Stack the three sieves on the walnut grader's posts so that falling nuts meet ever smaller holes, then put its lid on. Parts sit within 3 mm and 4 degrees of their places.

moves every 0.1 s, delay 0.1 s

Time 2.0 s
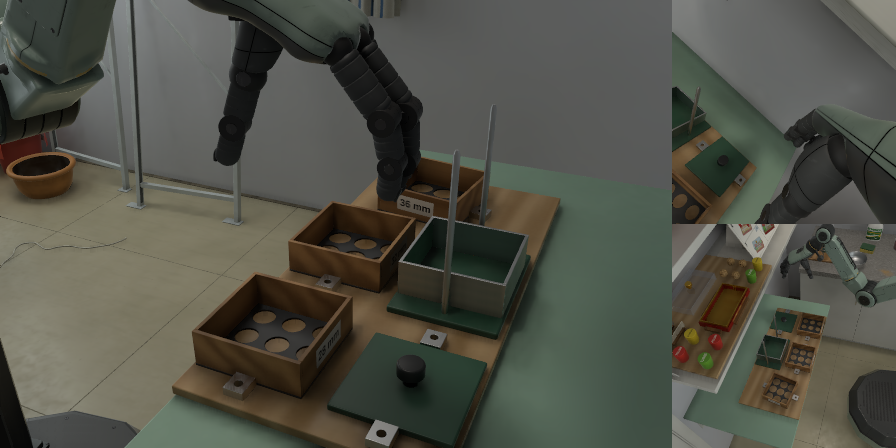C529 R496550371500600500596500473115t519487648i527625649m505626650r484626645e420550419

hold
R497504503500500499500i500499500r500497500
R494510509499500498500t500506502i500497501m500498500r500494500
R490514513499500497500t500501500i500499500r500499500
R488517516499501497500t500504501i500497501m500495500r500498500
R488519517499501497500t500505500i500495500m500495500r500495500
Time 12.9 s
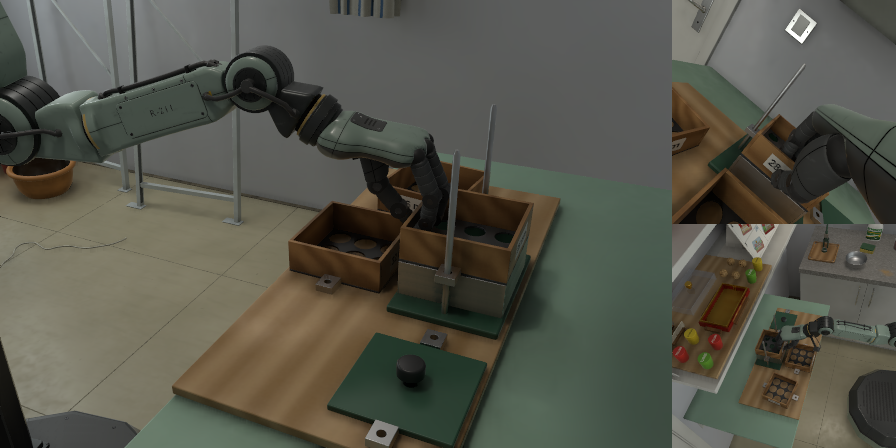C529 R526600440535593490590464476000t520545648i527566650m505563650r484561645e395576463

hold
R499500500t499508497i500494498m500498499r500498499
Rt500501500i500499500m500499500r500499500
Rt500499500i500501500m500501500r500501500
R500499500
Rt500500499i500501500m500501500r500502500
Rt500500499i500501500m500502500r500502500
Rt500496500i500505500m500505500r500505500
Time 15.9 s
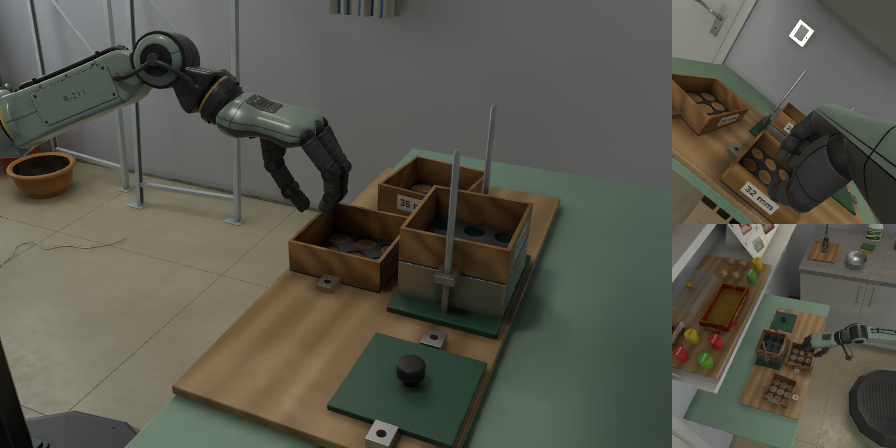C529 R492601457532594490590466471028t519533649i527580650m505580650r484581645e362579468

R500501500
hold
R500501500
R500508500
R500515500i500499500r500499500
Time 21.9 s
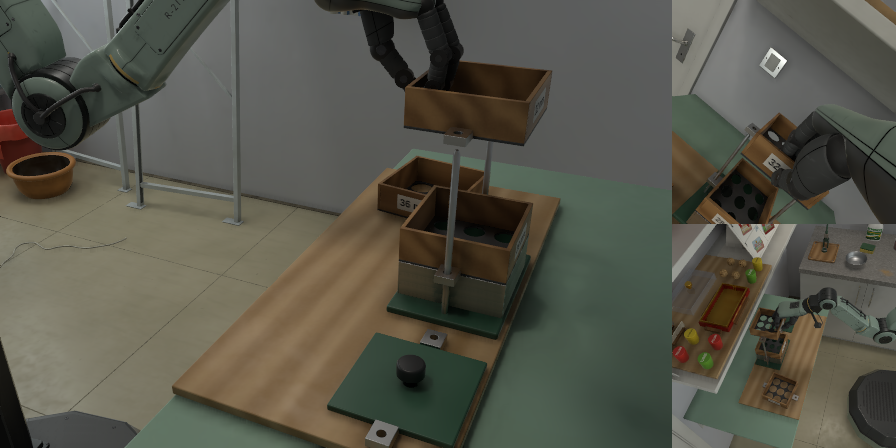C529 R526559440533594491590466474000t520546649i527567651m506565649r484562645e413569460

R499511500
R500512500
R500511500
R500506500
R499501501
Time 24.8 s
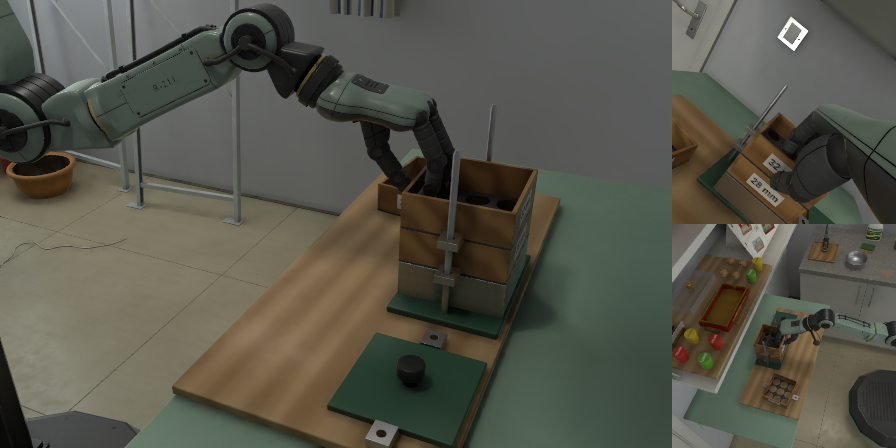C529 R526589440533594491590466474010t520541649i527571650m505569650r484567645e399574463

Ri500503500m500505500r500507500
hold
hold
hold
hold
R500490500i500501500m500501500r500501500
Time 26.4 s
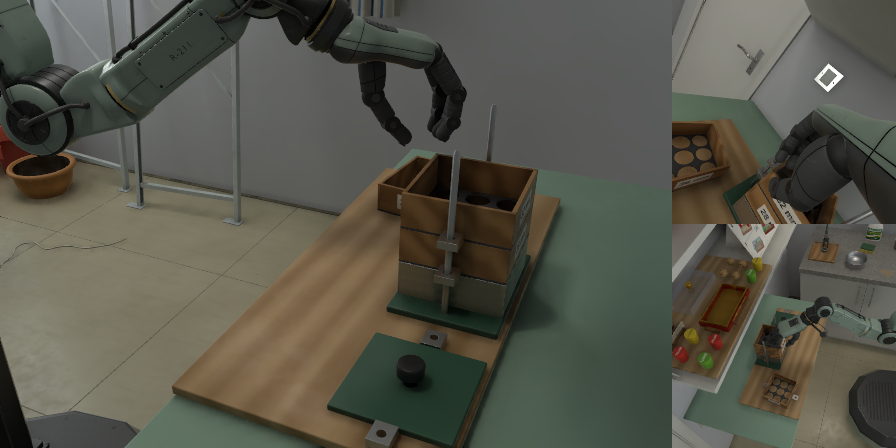C529 R526576455528596500595472513023t520536648i527577650m505579650r484580645e407571461

R500504517499484503500t500501500i500499500
R501506516500484502500t500498500i500501500
R501508515500484502500t500499500i500501500
R501509514500484503500
R501510514499484503500
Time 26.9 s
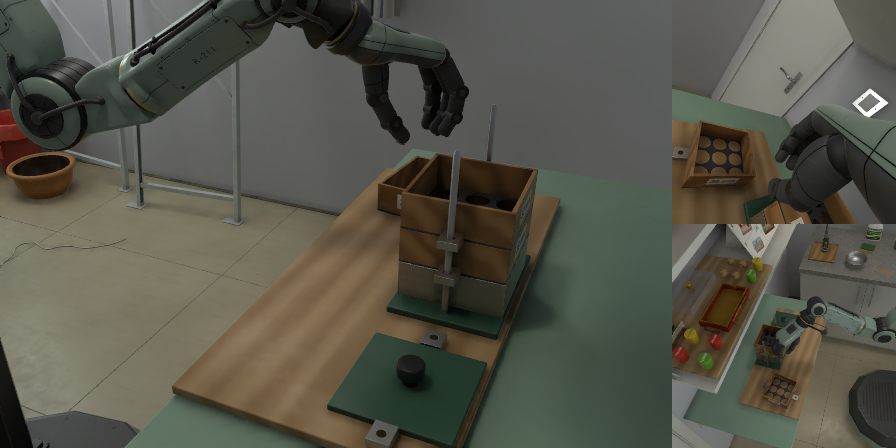C529 R526579464523597506588477542024t520534648i527578650m505578650r484579645e413569459

R501513513499484503500
R501514513500484502500
R500515512500484502500
R501517511499484503500
R501518511499484503500
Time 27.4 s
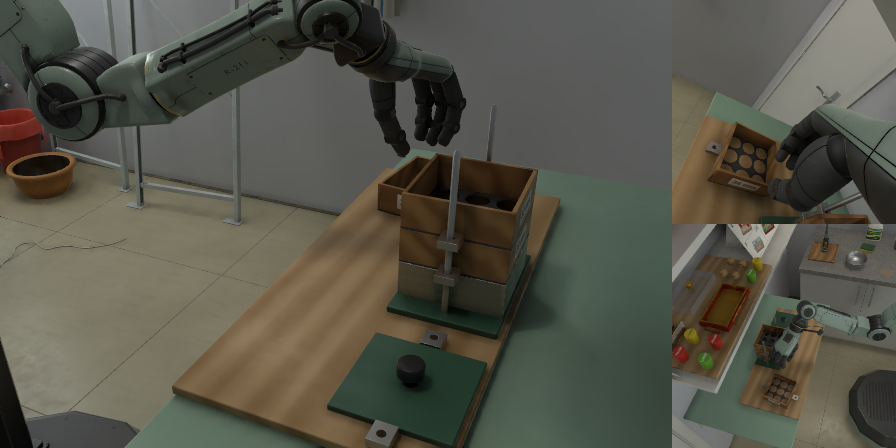C529 R527587472515598510571482568025t520534648i527578650m505578650r484579645e420565458

R501518511499484502500
R500519511499484503500
R501519510499485503500
R501516509499487502500
R500512507499490501500
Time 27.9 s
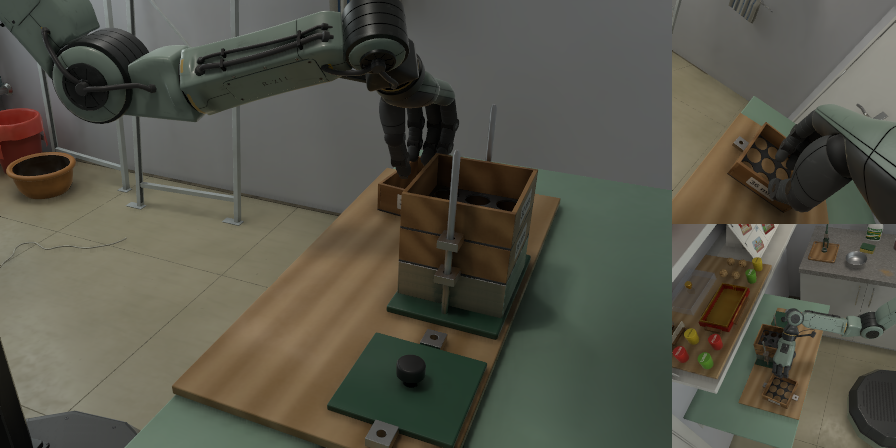C529 R527597478507599511549487586025t520534648i527578650m505578650r484579645e428559457

R500506503500495501500
hold
R500499500500500500500
hold
R500501500
R500508499t500502500
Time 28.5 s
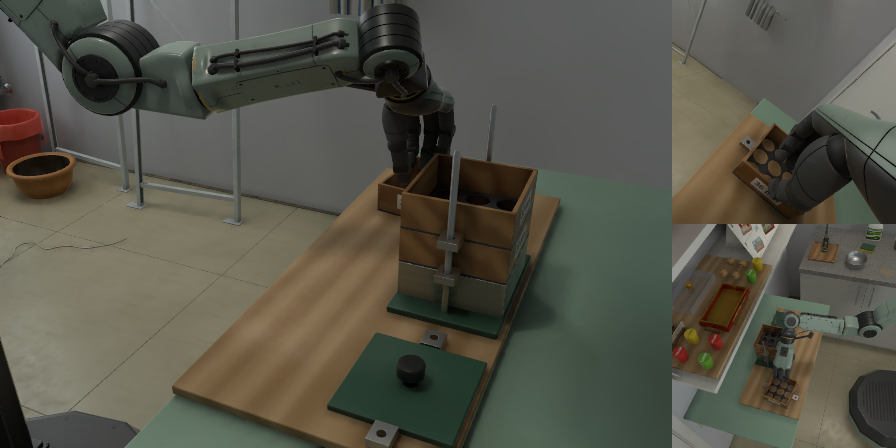C529 R527600479505599511542488590025t520534648i527578650m505578650r484579645e432556457

R501516499t500506499i500497500m500498500r500498500
R501521499t500501500i500498500
R500522499t500502500i500499500m500499500r500498500
R500520500t501508498i500496499m500498499
R500516500t500498500i500501500m500501500
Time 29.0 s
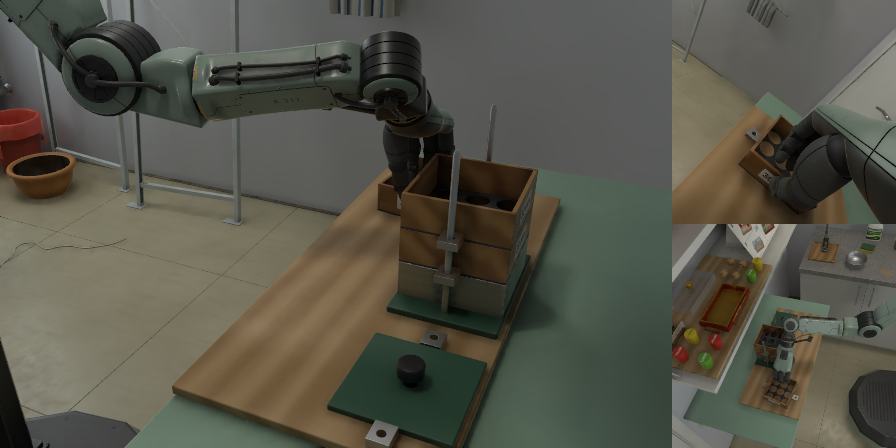C529 R527608479505599511543488590020t520537648i527576650m505576650r484577645e432557457

R500509500t500503500i500498500m500498500
Rt499496502i500501501m500500501
Rt500501500i500499500
Rt500507498i500495499m500497499r500494500
Rt500502500i500498500m500497500r500497500
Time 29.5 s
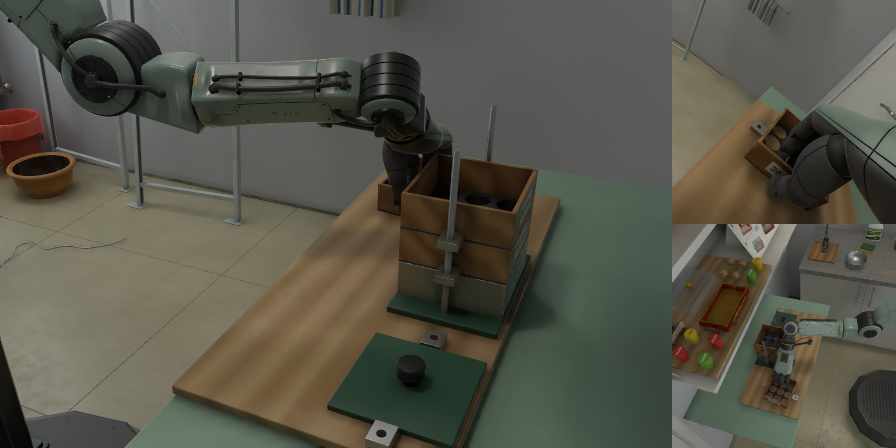C529 R527613479505599511543488590016t520540648i527574650m505575650r484576645e432557457

Rt500501501i500497501m500495500r500495500
Ri500498501r500495500
Rt500502501i500495500m500495500
Rt500504500i500494500m500495500r500495500
Rt500505500i500494500m500495500r500495500
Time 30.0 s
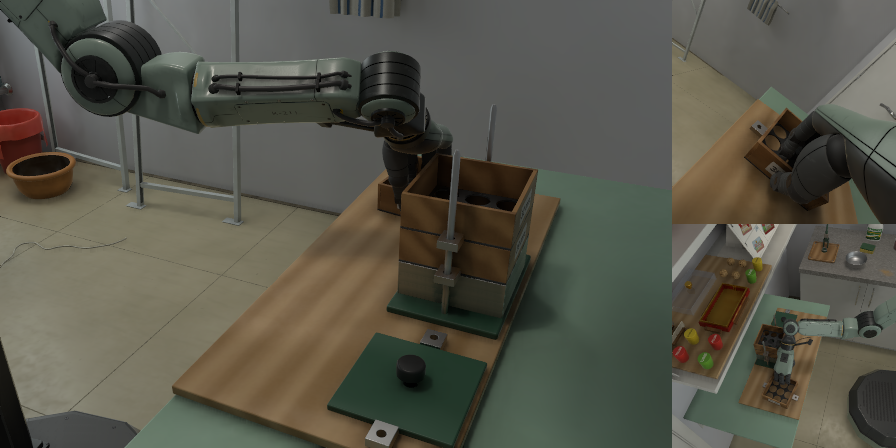C529 R527613479505599511543488590006t520543649i527569650m505568650r484568646e431557457

Rt500505500i500499500m500495500r500495500
Rt500504498i499495498m500499499r500495500
Rt501511495i499491496m500498498
Rt502518493i499487495m500496497r500497498
Rt502520493r500496498
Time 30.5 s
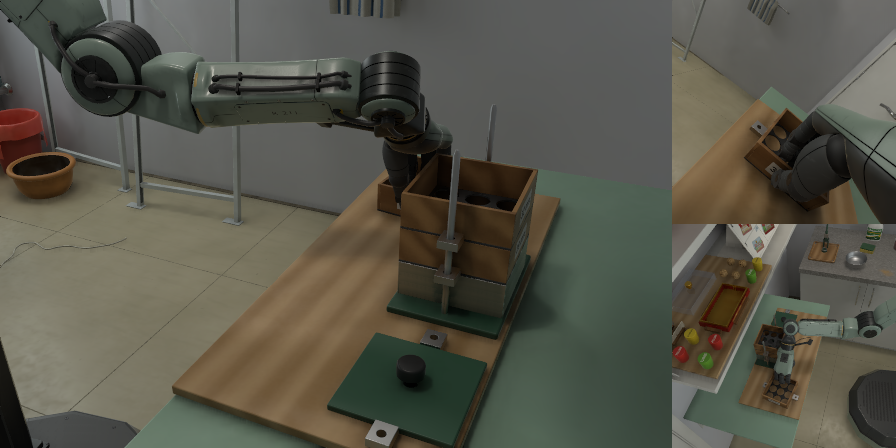C529 R527613479505599511543488590001t520546648i527566650m505565649r484562646e431557457

hold
Rr501497499
Ri500488495
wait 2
R500490500
R499478501501500499500
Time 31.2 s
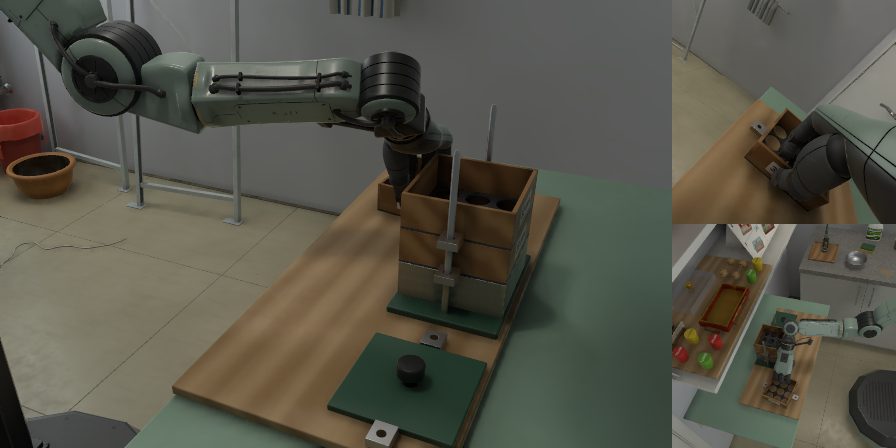C529 R527613479505599511543488590000t520547648i528566650m505564649r484562646e432557457

R499464503503499498500
R499454505506498497500
R500449507508498496500t500517493i499485495r500496498
R499449507508499496500
R498448507508502496500
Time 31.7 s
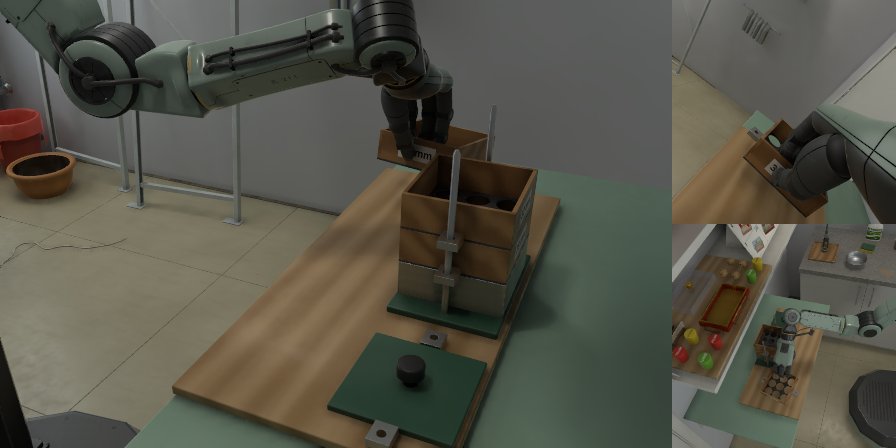C529 R527590482510598520540478589000t521547648i528568651m505565649r484562646e431557457

R497450507507506496500
R496458505506511496500
R496467504505514497500
R496476502503515498500
R496482502502516499500
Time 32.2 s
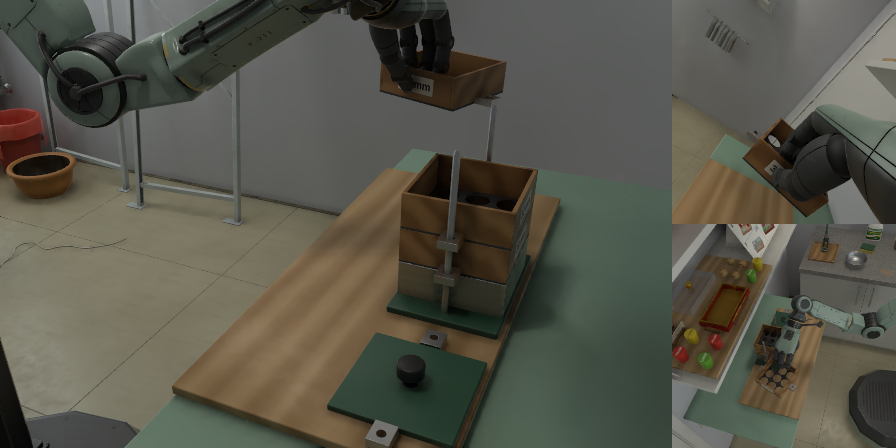C529 R526567485521594526553466578000t521547648i528567651m505565649r484561646e427560457

R496486501501517499500
R496488500501517499500
R496490500501517499500
R497491500500516499500
R497493499499516499500
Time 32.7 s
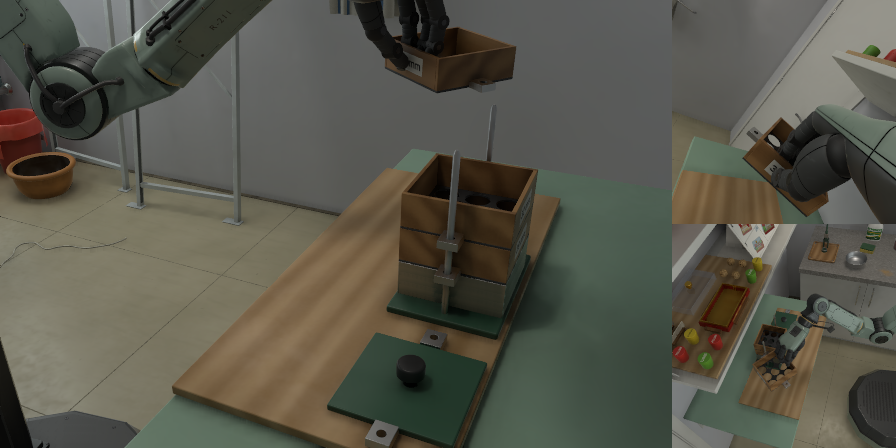C529 R524560485530593519575465556000t521547648i528567651m505565649r484561646e418566461

R497494499500517499500
R497494498500517499500
R496493497500516500500
R497493495500517500500t499517493r501496498
R498493494499517499500
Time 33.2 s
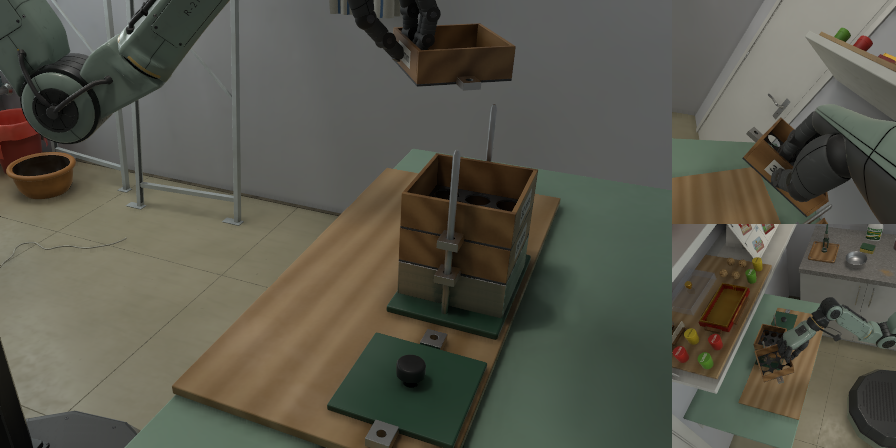C529 R523556483534593509589465530000t521547648i528567651m505565649r484561646e413569466

R499494492499517499500
R499494489500516499500
R499494485500516499500
R500494481499517499500
R503494474499516500500
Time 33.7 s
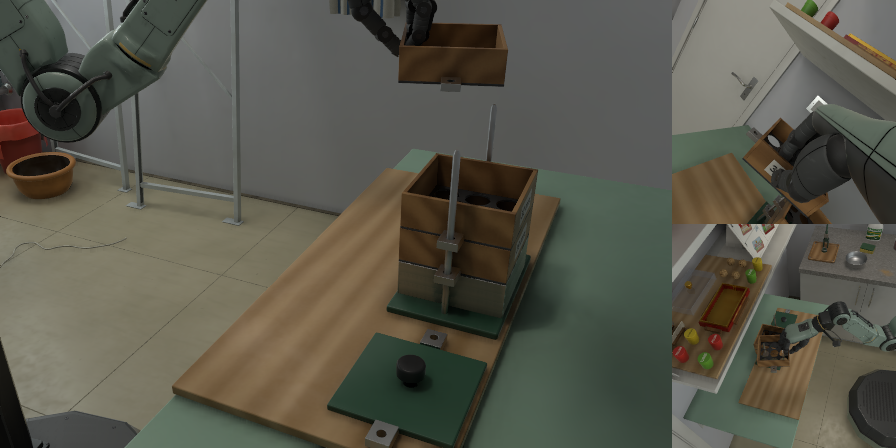C529 R522553476536593498593464500000t520546648i528567651m505564649r484561645e411570470

R505495465499515500500
R506497456499512499500
R508498451500507499500
R508499451500503500500
R507500457
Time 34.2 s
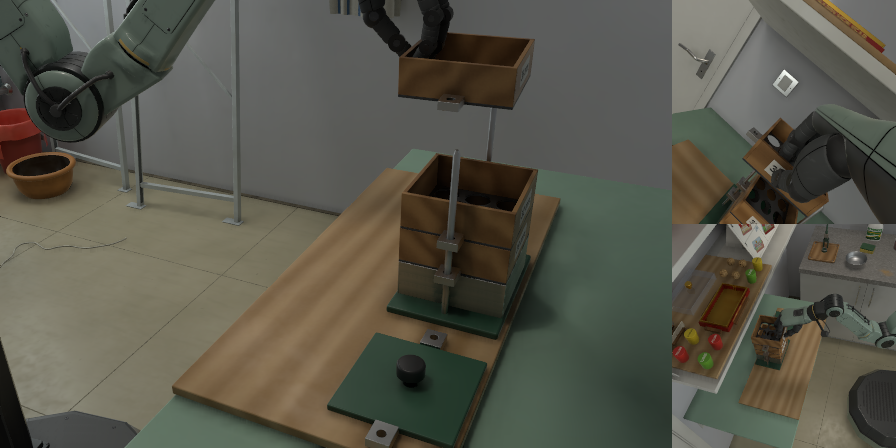C529 R525552453535593490591464480000t520546648i528567651m505564649r484561645e414568466

R505505471499501499500
R503509486
R500507495
hold
Rt498517494m501498499
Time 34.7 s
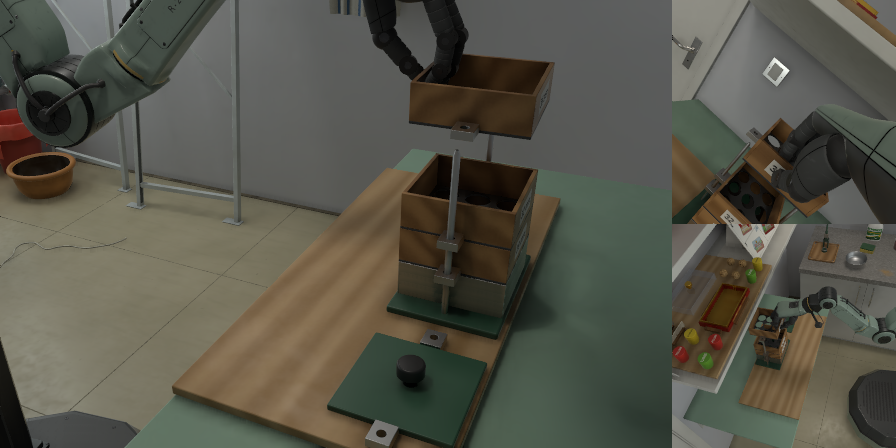C529 R527555442535593489591463479000t520546648i528566651m505564649r484561645e414568460

hold
hold
R500500501
R499501501500501500500
R498502500
R498502500499501499500
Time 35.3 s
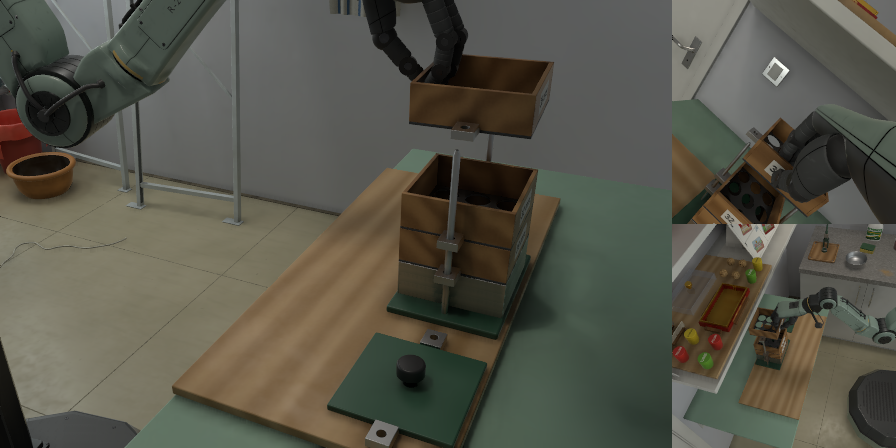C529 R527555442535593489591463479000t520546648i528566651m506564649r484561645e414568461

R499502500499502499500
R499502501
R499505500500501500500
R500508500
R500510500
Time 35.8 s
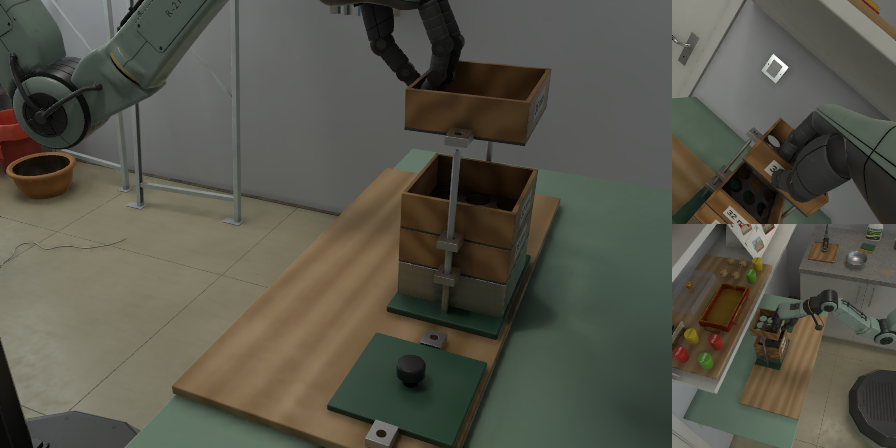C529 R526557442535593488590463477000t520546648i528566651m506564649r484561645e412569461

R499511500
R499510500
R500509500
hold
R500501500
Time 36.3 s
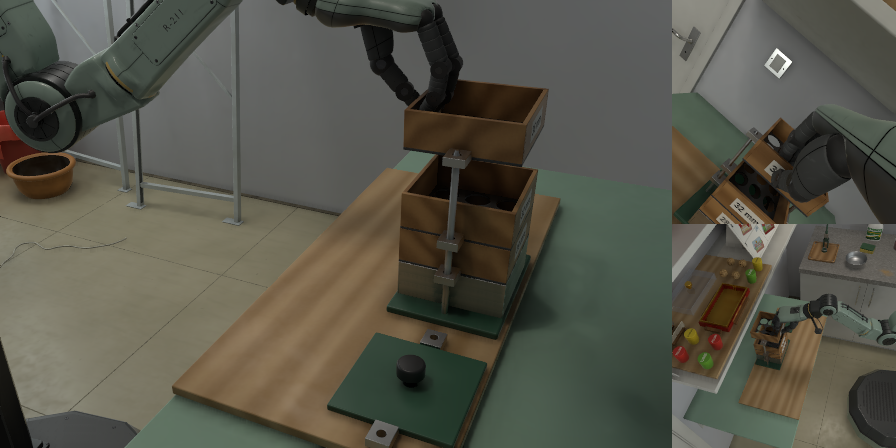C529 R526563442535593488590463477000t520546648i528566651m506564649r484561645e409571462

hold
Ri498485494
R499500500
R499506500
R499513500
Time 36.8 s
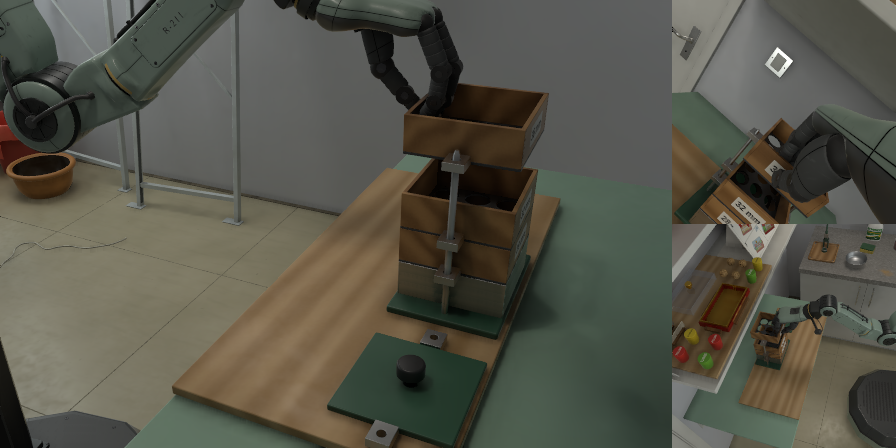C529 R526564442535593488590463477000t519546648i526566651m506564649r484561645e409571462

R500520500
R500524500500501499500
R499520500
R499513500
R500506500
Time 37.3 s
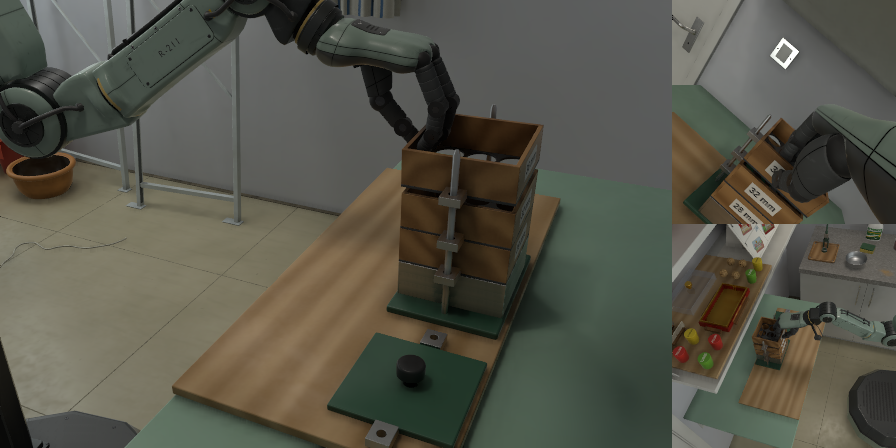C529 R526574442535593488590463476000t519546648i526566650m506565649r484561645e403573463

hold
hold
R499500499500500500500t500513496i500489496m500499500r500497498
Rt500504499i500496499r500499499
Rt500499500i500501500m500500499r500501500
R500500500m500501500
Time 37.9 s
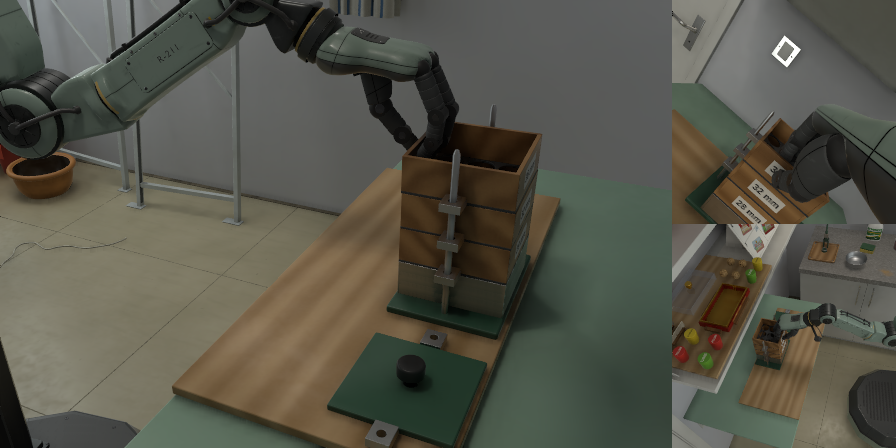C529 R526576442535593488590463476002t519545648i526567651m506565650r484562645e403573463

Rt500499500
Ri500501500m500501500r500501500
Rt500497500i500503500m500503500r500503500
Rt500493500i500509499m500508500r500509500
Rt500489500i501509499m500510500r501509499
Rt500493500r500511500
Rt500497500r500508500
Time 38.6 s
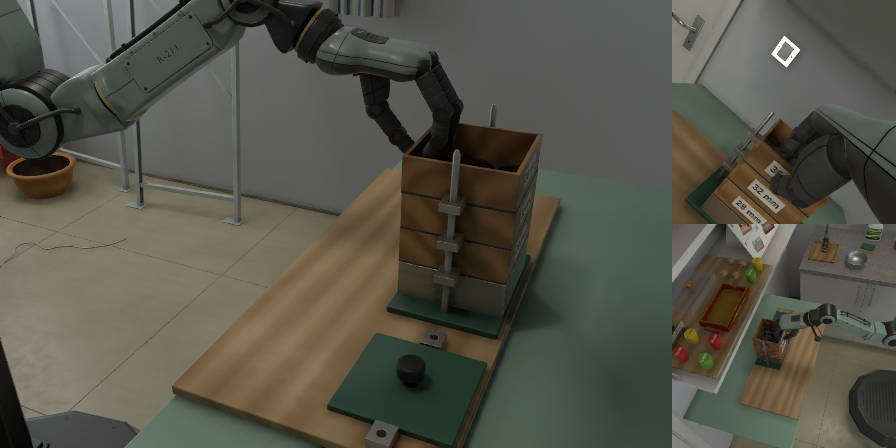C529 R526576442535593488590463476018t519537648i526576650m506573649r484571645e402573463

Rm499502500
hold
hold
hold
R500490500t500499500i500501500m500501500r500501500
R499479499t500498500i500502500m500502500r500502500
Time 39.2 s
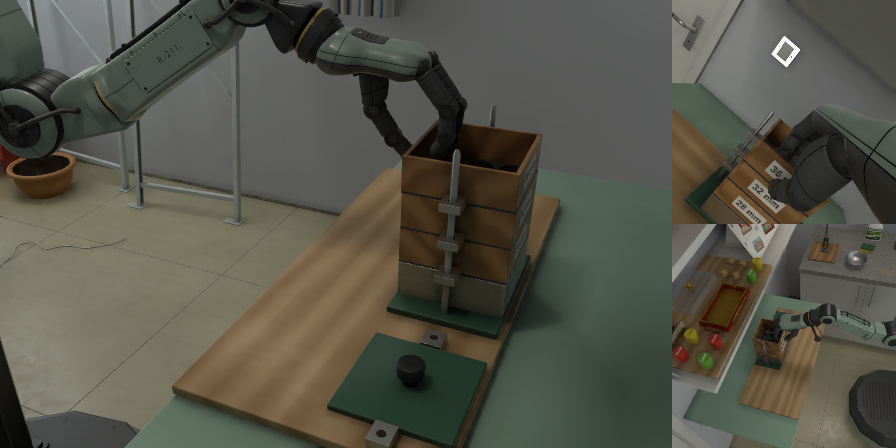C529 R526576442535593488590463476025t519534648i527578650m505578649r484579645e402573463

R496473493500501501500
R491473485t500498500i500502500m500502500r500502500
R484480472501502502500
R478490460502504503500t500498500i500502500m500502500r500502500
R478499453503505504500
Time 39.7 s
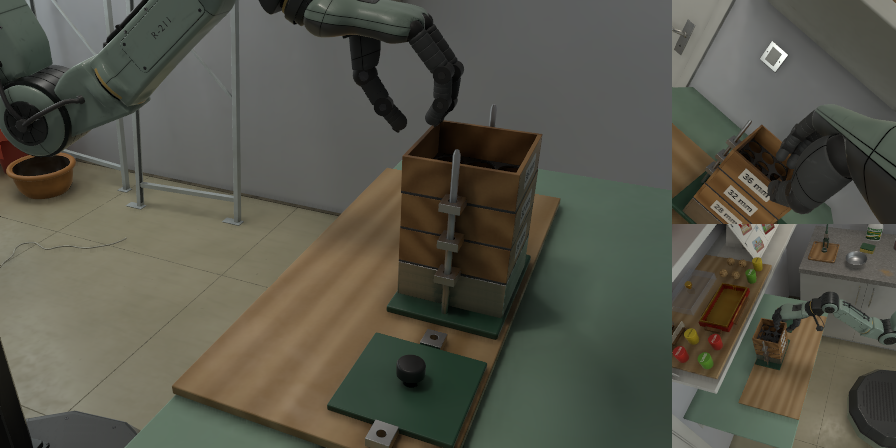C529 R522564435533593487590465474030t519532648i527581650m505580649r484581645e407571460

R481507451502506504500t500498500i500502500m500502500r500502500
R487516453502506504500t500498500m500502500r500502500
R493526456502506505500t500497500i500502500m500502500r500502500
R500533460502506504500i500502500m500502500r500502500
R505538464501505504500t500498500i500502500m500502500r500502500
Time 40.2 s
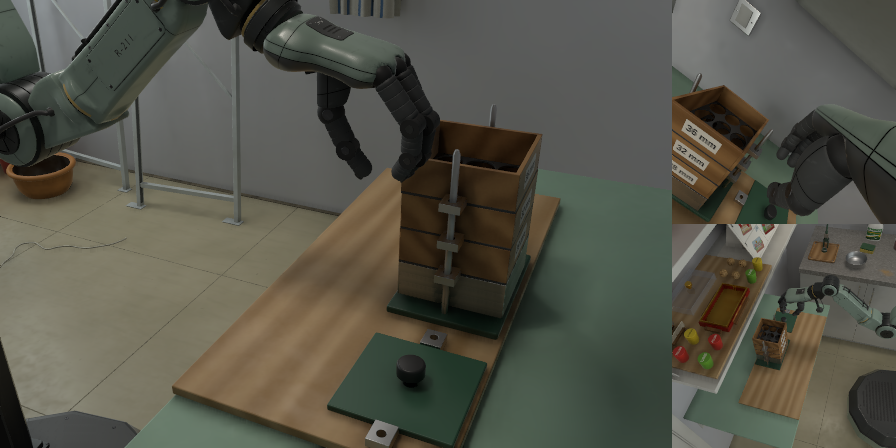C529 R513570410525596489589473463035t519529648i527583650m505583649r484584645e405571452

R508542468501505503500t501498500i500502500m500503500r500502500
R511543470501505503500t501498500i500502500r500502500
R512543472501504503500t500497500i500502500m500502500r500502500
R511540474501504502500i500502500m500502500r500502500
R508532480500504501500r500502500
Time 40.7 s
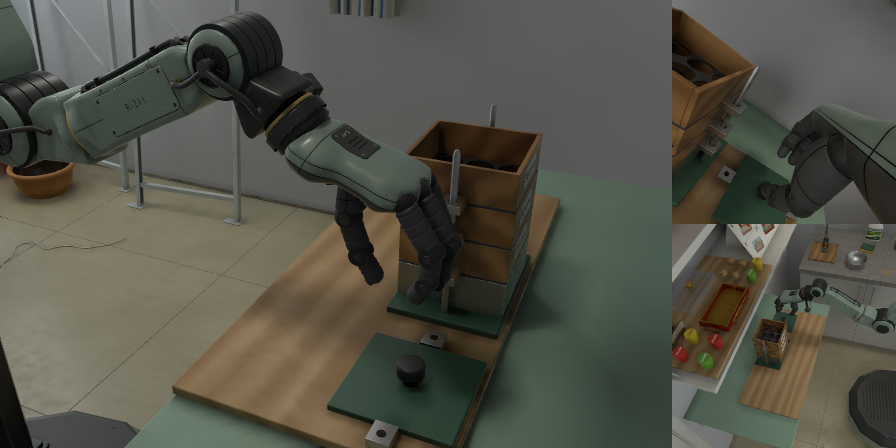C529 R517593392517598491587481454042t520526648i527587650m505587649r484587645e407569446

R505521487500503501500i500501500
R503510495
R502502499
hold
hold
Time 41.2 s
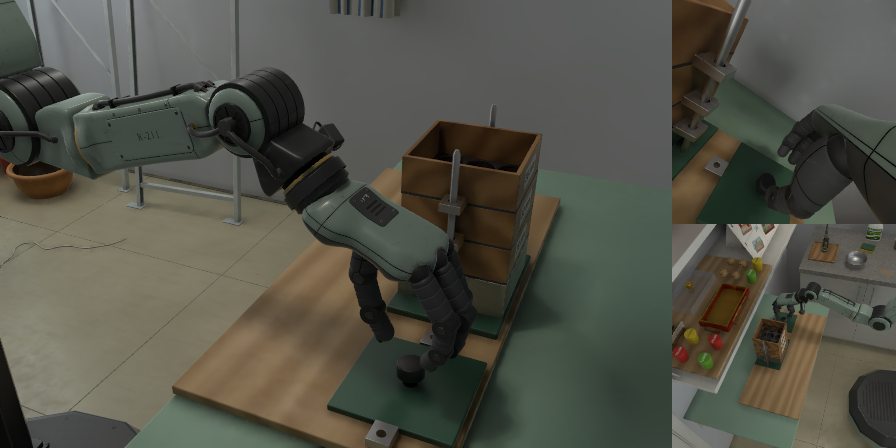C529 R519603385515599492585483451045t519524648i527588650m505588649r484589645e410567443

R500507501
R500513500t500501500i500499500m500499500r500498500
R500518500t500502500m501500500
R500519500t501507500i500496500m501499500r500498500
R499518501t500501500i500499500m500498500
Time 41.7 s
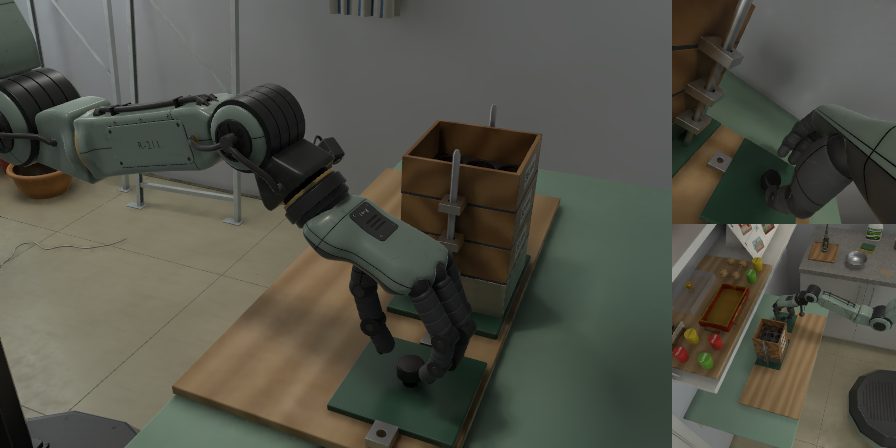C529 R519608385515599492585483451043t519525648i527588650m505588649r484588645e409568444

R500514500t500504500i500497500
R500508500t500497500i500501500
hold
Rt500499500i500499500m500499500r500499500
Rt500502501i500495500m500496500r500495500
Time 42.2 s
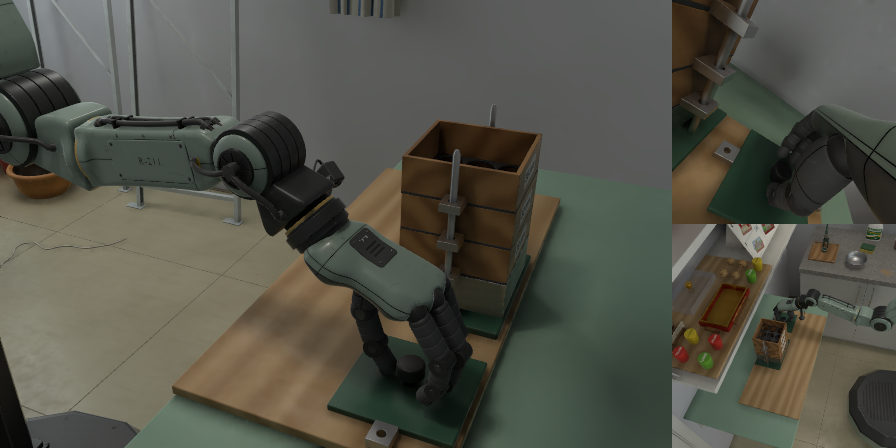C529 R519614385515599491585483451038t520529648i527586650m505586649r484587645e409568444

hold
Rt500503500i500495500m500496500r500495500
Rt500504500i500495500m500496500r500495500
R500502500t500504500i500495500m500496500r500495500
Rt500504500i500495500m500496500r500495500
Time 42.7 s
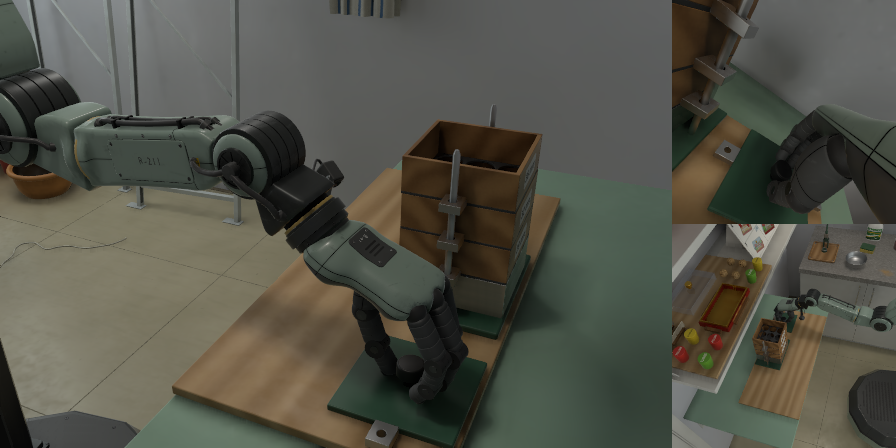C529 R519614385515599492585483451028t520531649i527578650m505580649r484579645e409568444

Rt500499500i500499500m500496500r500495500
Rm500496501r500495500
Rm500496501r500495500
Rm500495500r500495500
Rm500494500r500495500
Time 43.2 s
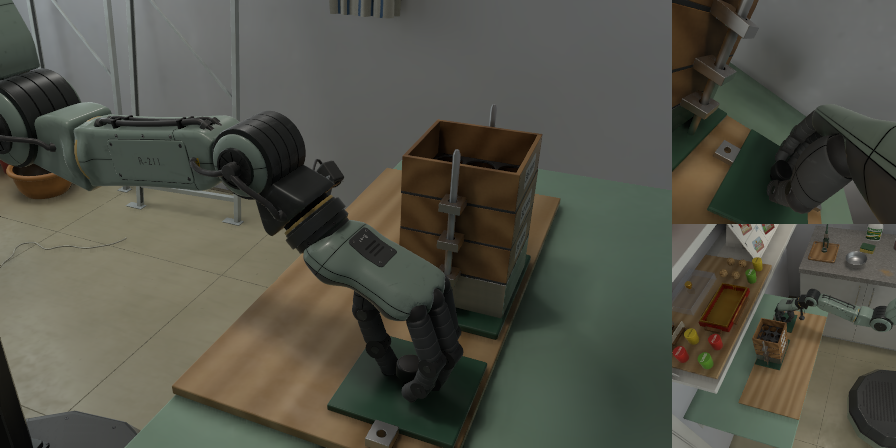C529 R519614385515599492585483451025t520532649i527577650m505574650r484571645e409568444

Rt500501500i500499500m500499499r500498500
Rt500509498i500495498m500498498
Rt501517496i500491497m500496497r500501500
Rt501521494i500489496m501494497
hold
Rt501519495i499488497m501493498
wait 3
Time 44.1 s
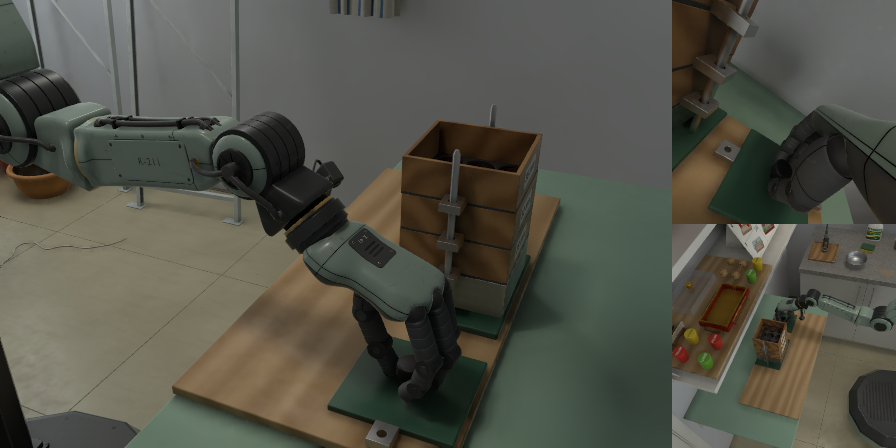C529 R519614385515599491585483451021t520534648i527576650m505572650r484569645e409568444

R500491500
R500480499
R500464496
R498453494
R497447492
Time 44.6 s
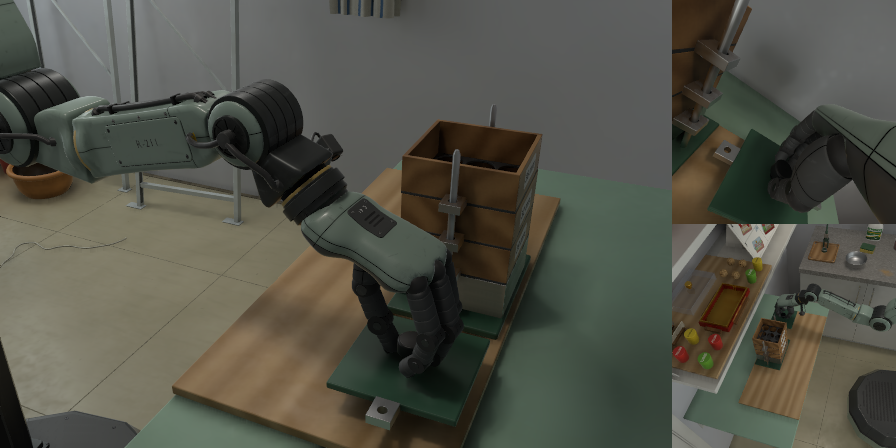C529 R519603384515599491585483451021t520534648i527576650m505572650r484569645e409568444

R497446492
R497446495
R497446499
R497447506
R498448514
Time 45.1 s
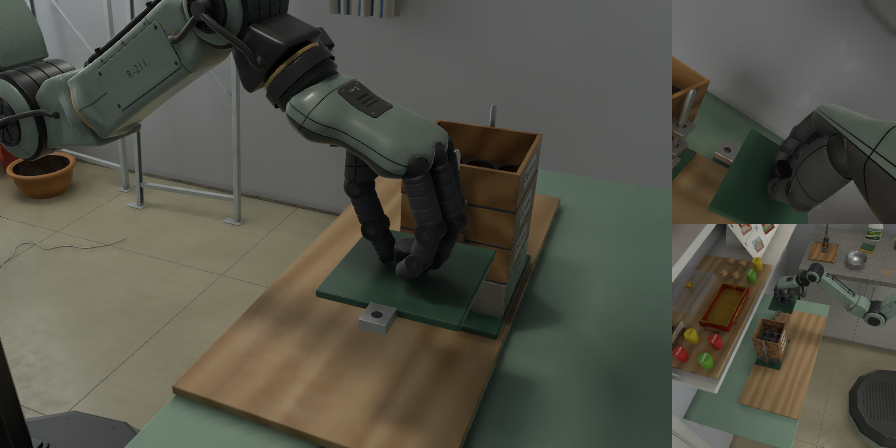C529 R517574382515598491585482451021t520534648i527576650m505572650r484569645e415563439

R499453525
R501460534
R508471542
R516481546
R523490547
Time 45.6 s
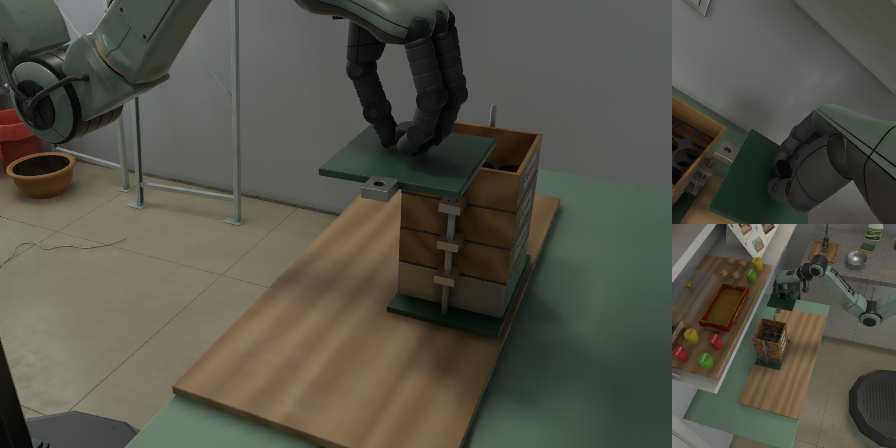C529 R518553399515598491585482451021t520534648i527576650m505572650r484569645e423559441

R527497545
R529500544
R528501544
R526500542
R523501537
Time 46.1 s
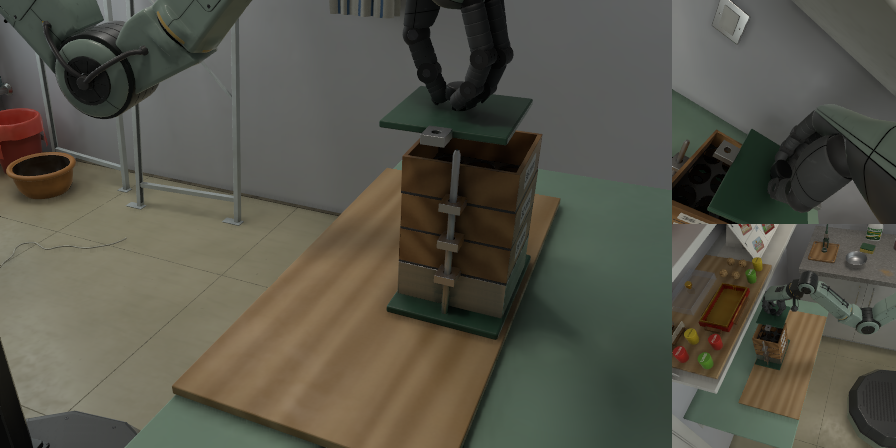C529 R534553424514599491585483451021t520534648i527576650m505572650r484569645e432556453

R515505525
R508509512
R502507504
hold
hold
